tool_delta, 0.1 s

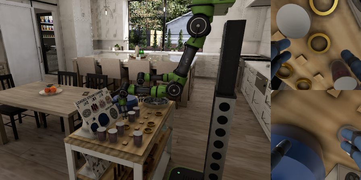R 39 571 1572, 1 100 -3, 17 -3 -98, 84, tips 0 -51 145, 12 50 147, -12 50 147. L -101 575 1224, 0 100 -2, -43 2 90, 84, tips 0 52 145, 12 -50 147, -12 -50 147. Base. Camera 1516, 0 29 96, 100 0 0

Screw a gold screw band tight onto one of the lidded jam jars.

R521463505501500510499t500500500i500500500m500500500 L469511513500500495501i500500500m500500500 B500500500
